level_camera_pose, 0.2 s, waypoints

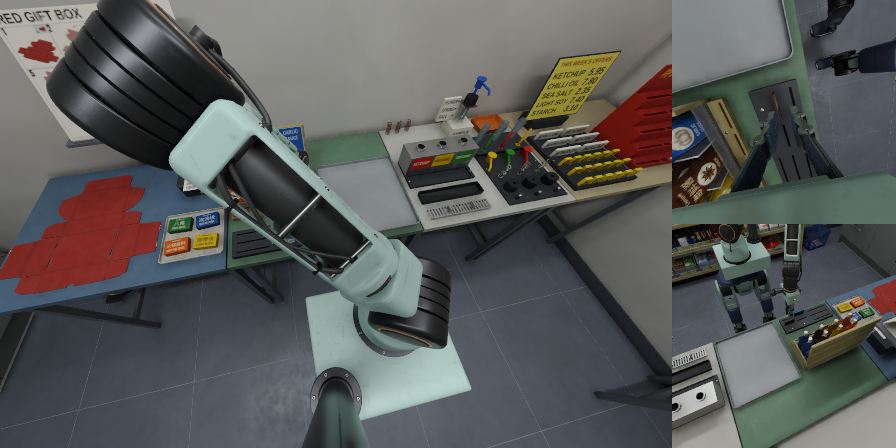R -105 659 384, 0 100 0, 21 0 -98, 21. Base. Camera 757, 0 87 50, 100 0 0
R474665346500600500521500402021 B500500500

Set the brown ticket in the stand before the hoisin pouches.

R473671349499600501521501402021
